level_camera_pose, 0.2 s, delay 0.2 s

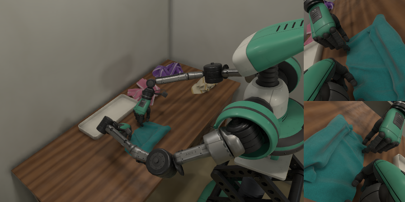R -72 913 960, 5 100 -3, -59 1 -81, 16, tips 15 25 124, 15 69 125, 6 44 74, -10 40 66, -22 39 59. L -158 913 825, 7 100 -5, -41 -1 -91, 15, tips 15 -26 125, 15 -68 125, 6 -43 74, -10 -40 66, -22 -39 60. Base. Camera 1708, -2 62 78, 100 4 0
R482728490505600497441501419016t500500500i500500500m500500500r500500500l500500500 L460728456507600495459499409015t500500500i500500500m500500500r500500500l500500500 B500500500

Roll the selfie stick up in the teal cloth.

R481729489505600498441501419008t500506500i500493500l500500499 L461729457508600495459499409003t500491500i501508500m500500501l500500501
